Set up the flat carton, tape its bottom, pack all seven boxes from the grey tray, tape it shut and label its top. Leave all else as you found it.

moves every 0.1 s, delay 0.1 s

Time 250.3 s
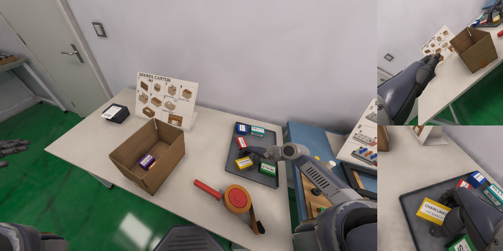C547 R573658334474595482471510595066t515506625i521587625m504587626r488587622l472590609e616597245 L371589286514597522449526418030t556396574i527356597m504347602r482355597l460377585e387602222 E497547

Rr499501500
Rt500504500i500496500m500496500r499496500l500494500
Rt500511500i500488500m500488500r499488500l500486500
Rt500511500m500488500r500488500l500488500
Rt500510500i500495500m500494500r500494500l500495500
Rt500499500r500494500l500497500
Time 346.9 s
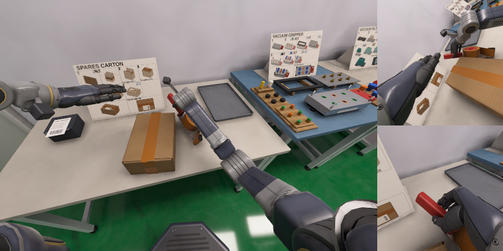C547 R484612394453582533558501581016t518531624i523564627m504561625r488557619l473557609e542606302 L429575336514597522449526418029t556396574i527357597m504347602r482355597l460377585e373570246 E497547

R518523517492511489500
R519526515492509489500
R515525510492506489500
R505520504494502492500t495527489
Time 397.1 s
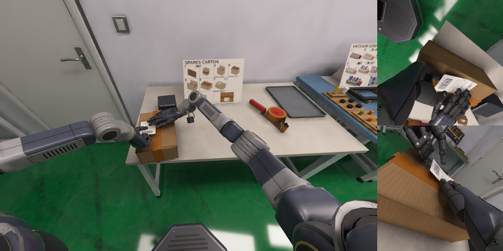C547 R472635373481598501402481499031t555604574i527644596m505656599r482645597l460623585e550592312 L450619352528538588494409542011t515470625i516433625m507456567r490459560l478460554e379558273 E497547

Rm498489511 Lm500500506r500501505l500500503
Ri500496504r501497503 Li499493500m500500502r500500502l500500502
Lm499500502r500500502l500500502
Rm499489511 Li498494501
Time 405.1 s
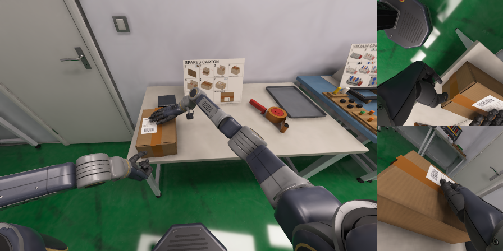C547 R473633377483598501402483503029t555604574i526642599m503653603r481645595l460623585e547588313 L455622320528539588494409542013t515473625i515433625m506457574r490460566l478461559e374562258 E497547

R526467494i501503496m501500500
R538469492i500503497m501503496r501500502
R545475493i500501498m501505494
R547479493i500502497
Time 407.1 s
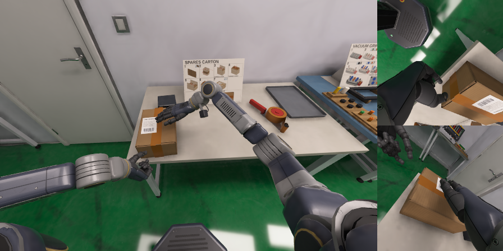C547 R485620362486599500401486503030t555604574i527643597m505653602r482645598l460623585e569593309 L455622319528539588494409542013t515473625i515433625m506457574r490460566l478461559e374562258 E497547

R476528488
R488525492e494509496
R496522497
R500520499
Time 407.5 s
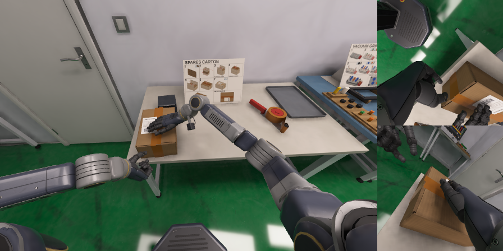C547 R475632357486599500401486503030t555604574i527643597m505653602r482645598l460623585e563598307 L455622319528539588494409542013t515473625i515433625m506457574r490460566l478461559e374562258 E497547

R501519499m500499502
R501521498m499499502
R501519499m499495506
Ri500498503m499496506
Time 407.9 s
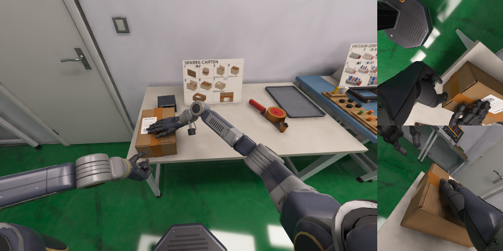C547 R474637358480598502402480503035t555604574i527647592m505659594r482649592l460623585e562602306 L455622320528538588494409542013t515473625i515433625m506457574r490460566l478461559e373562259 E497547

Ri499495507m499493510
R500510498i499494508m499492511r500495506
R500500498i499495507m499491512r500494507
R501488498i499493509m499491511r500493508
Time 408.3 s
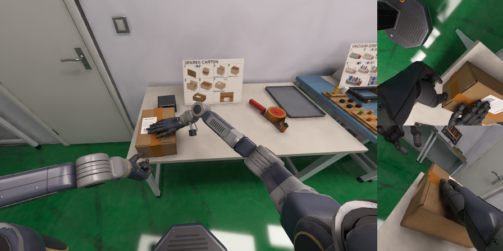C547 R474637358479598502402479503034t555604574i527647593m505659595r482648593l460623585e563603305 L455622320528539588494409542013t515473625i515433625m506457574r490460566l478461559e373562259 E497547

R503478499i499494507m499491510r501493507
R508470499r501496505e505481511
R522467500i500501498m500498502r500501499e514484507
R537468501i501503496m501503497r500503497e522488502
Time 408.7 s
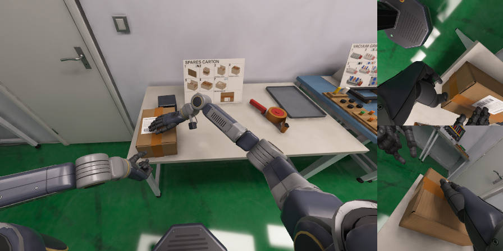C547 R478627357485599501401485503026t555604574i526640601m504649606r483641601l460623585e564598307 L455622319528539588494409542013t515473625i515433625m506457574r490460566l478461559e374562258 E497547

R545472502m501504496r500503497
R547476503
R548481502
R550485502
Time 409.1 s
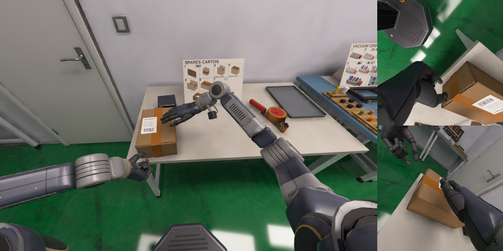C547 R496616359485599501401485503029t555604574i527643597m504653603r483645598l460623585e575595306 L455622319528539588494409542013t515473625i515433625m506457574r490460566l478461559e374562258 E497547

R550486503e524493492
R547487503
R530492501
hold
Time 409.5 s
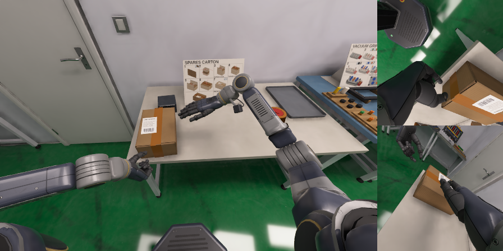C547 R517610360485599501401485503029t555604574i527643597m505653602r483645598l460623585e585593302 L455622319528539588494409542013t515473625i515433625m506457574r490460566l478461559e374562258 E497547

hold
hold
R500499499
hold
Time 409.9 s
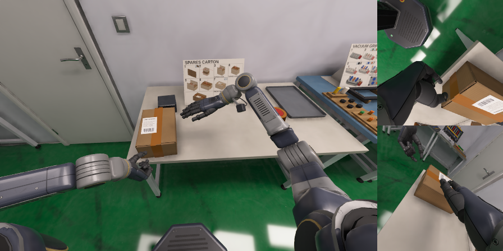C547 R517610360486599500401486503029t555604574i527643597m505653602r483645598l460623585e586593302 L455622319528539588494409542013t515473625i515433625m506457574r490460566l478461559e374562258 E497547

R501499499
R501499499
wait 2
R513494489501507501500 L496496500500493497500t500504500i500496500
R525489479501514501500 L491491501500485495500t500513500i500488500
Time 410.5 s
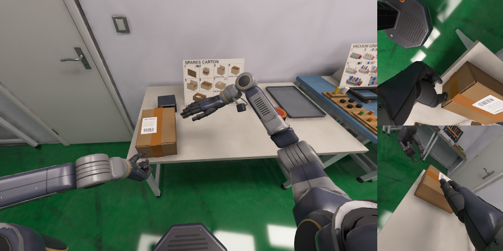C547 R518610360486599501401486504029t555604574i527643597m505653602r483645598l460623585e586593302 L455622319527539588493409542013t515473625i515433625m506457574r490460566l478461559e374562258 E497547

R531486475501517502500 L490489501501482494500t500520500i500480500
R530486475501516503500 L491489502501483494500t500525500i500475500
R529487476501516502500e520512469 L490490503500483493500t500522500i500479500
R529488477500516502500e518510469 L489490503500482493500t500518498i500482498
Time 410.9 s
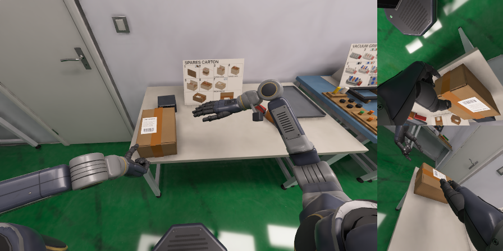C547 R531604350483598507406482528030t555604574i527643597m505653602r483645598l460623585e595600289 L450617321507537593474411537049t515497625i515408626m506457574r490460566l478461559e373566255 E497547

R529488476500516502500e514510470 L489490503501482494500t500512498
R529487476501516502500e511511470 L490490503501483494500
R529487476501516502500e509509471 L490490503500483493500
R528487475500516502500 L490491503500483493500i500499500
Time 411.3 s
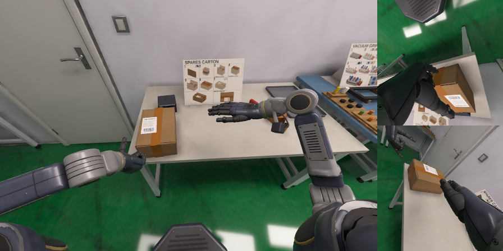C547 R543598340482598513416478550030t555604574i527643597m505653602r483645598l460623585e602605275 L444613323486537592456414528071t515512623i515395624m506457574r490460566l478461559e373570254 E497547

R528487476501516502500 L490492503501483493500
R529487476501516501500 L489492503501483492500
R529487476500516501500 L489492503501483492500
R526488477500515502500 L490492503501483492500
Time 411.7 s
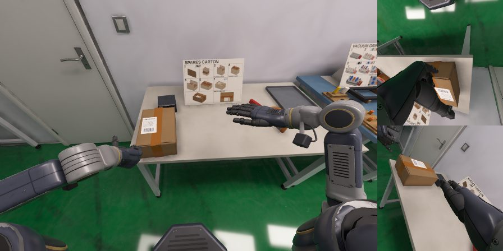C547 R556593330483597519432475569030t555604574i527643597m505653602r483645598l460623585e604609262 L439610324467539586441421514072t515512623i515395624m506457574r490460566l478461559e374574254 E497547

R516493486500509501500 L490492503500484491500
R505498495 L489492504500484491500
L489492504501483492500
L490492504501484492500
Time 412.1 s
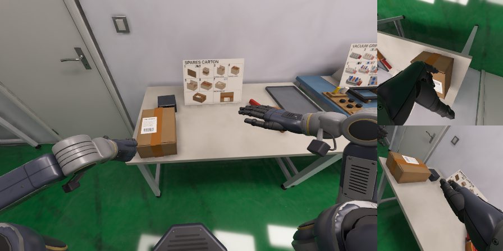C547 R562590325484597521441474576030t555604574i527643597m505653602r483645598l460623585e605610256 L434606326452544576429429497072t515512623i515395624m506457574r490460566l478461559e375577254 E497547

R500499499500500500500 L489493504501484491500
L489493503501484491500
L489493503501484491500
R500500499 L489494504500484491500
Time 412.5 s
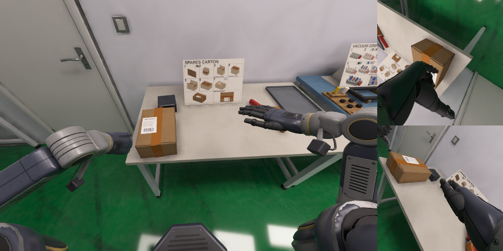C547 R562590325484597520441474576030t555604574i527643597m505653602r483645598l460623585e605610256 L428604327442551563424439478072t515512623i515395624m506457574r490460566l478461559e376580255 E497547

L489495504500485490500
L489494504501485490500
L489494503501484491500
L489494503501484491500
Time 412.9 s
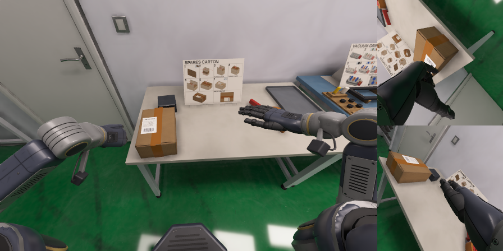C547 R562590325484597520441474576030t555604574i527643597m505653602r483645598l460623585e605610256 L423602329437560549423451460072t515512623i515395624m506457574r490460566l478461559e376582255 E497547

L489494504501484490500
L489494504501484490500
L488495504501485490500
L488495504501485490500
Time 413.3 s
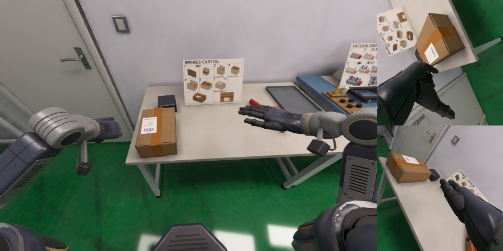C547 R562590325484597520441474576030t555604574i527643597m505653602r483645598l460623585e605610256 L418600330436569534428463441072t515512623i515395624m506457574r490460566l478461559e377584256 E497547

L488496503501485490500
L488496503500485490500
L488496503500485490500e500500500
L488496503501485490500
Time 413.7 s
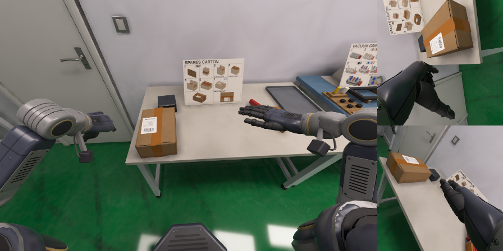C547 R562590325484597520441474576030t555604574i527643597m505653602r483645598l460623585e605610256 L413599332442579520439474426072t515512623i515395624m506457574r490460566l478461559e378586256 E497547

L487496503501485490500
L488497503501485489500
L488496504501485490500
L487496504500485490500
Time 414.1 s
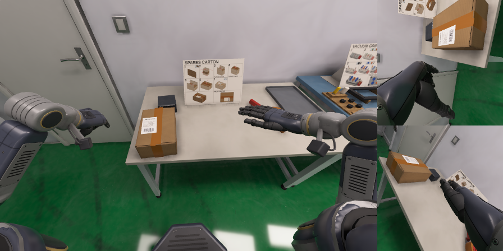C547 R562591325484597520441474576030t555604574i527643597m505653602r483645598l460623585e605610256 L408598333452587509454484413072t515512623i515395624m506457574r490460566l478461559e379588256 E497547

L487497503500485489500
L489499502500486490500
L493499501500491494500
hold
